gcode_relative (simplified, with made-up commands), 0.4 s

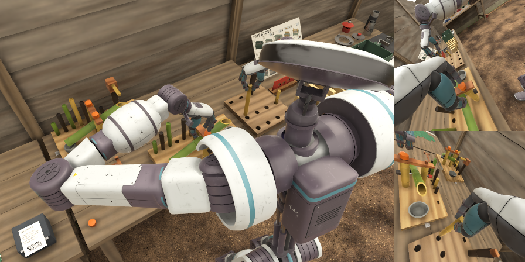R 615 -259 1029, 1 0 -100, 58 81 0, 11, tips 22 41 153, 30 73 154, 6 72 154. L 434 77 1050, -2 0 -100, -24 97 0, 46, tips 21 -25 153, 30 -91 155, 5 -91 154. Base. Camera -297 423 1985, 60 -26 -76, -39 -92 1

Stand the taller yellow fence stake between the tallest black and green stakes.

T1 G91 G1 X16.0 Y85.0 Z6.5 A0.1 B0.2 C-5.5 S0.0
T2 G91 G1 X-14.5 Y86.0 Z-31.4 A0.0 B-0.2 C9.4 S46.4
